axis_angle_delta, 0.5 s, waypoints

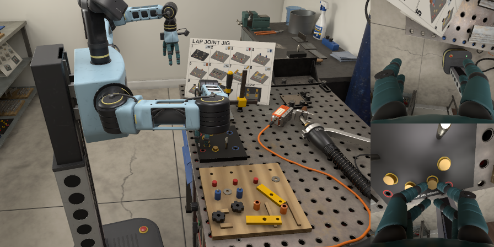R 389 -65 43, -7 3 -100, -43 -90 1, 16, tips 19 -15 131, 19 16 131, -19 10 129, -19 -10 129. L 387 418 207, 0 0 -100, 0 -100 0, 112, tips 19 66 131, 19 -66 131, -19 -66 131, -19 66 131. Base. Camera 47 -1071 777, 22 82 -53, 96 -27 -1

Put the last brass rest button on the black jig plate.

right position: 0.0 0.0 -0.9; rotation: 0.52 -0.85 0.04 0.1; gripper: 0.0; thumb: 0.0 0.6 -0.2; index: 0.0 -0.9 -0.3; middle: 0.0 -0.3 -0.1; ring: 0.0 0.3 -0.1
left position: 0.0 0.0 0.0; rotation: 0.71 -0.70 0.04 0.1
base: 0.0 0.0 0.0
